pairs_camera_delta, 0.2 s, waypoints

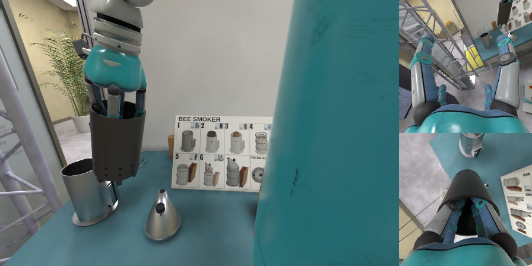R -153 -14 265, -28 86 43, 91 10 40, 19, tips 0 -6 127, 15 0 129, 0 26 131, -14 0 129. L -441 101 -317, -7 -21 97, 96 -28 1, 126, tips 0 73 123, 73 0 123, 0 -73 123, -73 0 123. Base. Head -60 20. Camera 408, 0 -94 -34

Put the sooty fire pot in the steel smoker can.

R: position x=+1 y=-1 z=-1 rotation rx=+0.0 ry=+0.0 rz=+0.1 grip=+107 thumb thumb_x=+0 thumb_y=-89 thumb_z=-19 index index_x=+80 index_y=+0 index_z=-21 middle middle_x=+0 middle_y=+71 middle_z=-25 ring ring_x=-80 ring_y=+0 ring_z=-20 | L: position x=+1 y=+0 z=-1 rotation rx=+0.0 ry=+0.0 rz=+0.1 | base forward=+1 left=+0 turn_left=+0.0
